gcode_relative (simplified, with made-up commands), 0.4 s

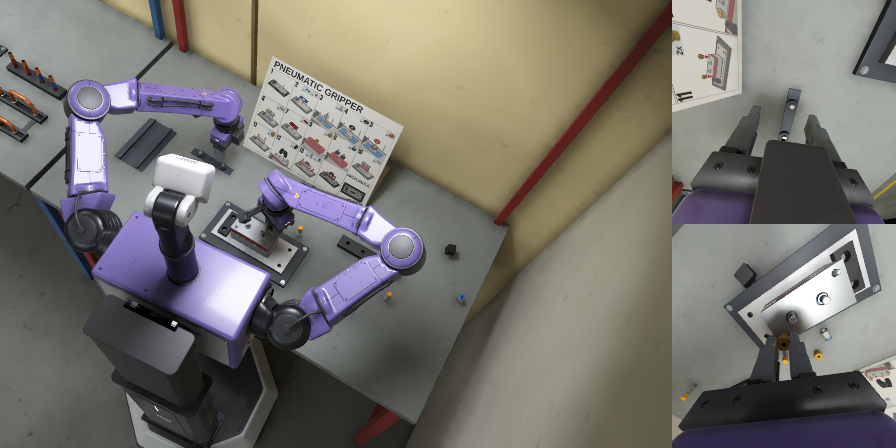R 338 -79 122, 0 -1 -100, 46 89 -1, 19. L 519 160 84, 0 0 -100, -100 10 0, 65. Base. Camera -320 -342 1547, 46 8 -88, 40 -91 13

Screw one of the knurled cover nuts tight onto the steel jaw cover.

T1 G91 G1 X-0.4 Y0.5 Z-0.1 A0.3 B-0.4 C-49.3 S0.0
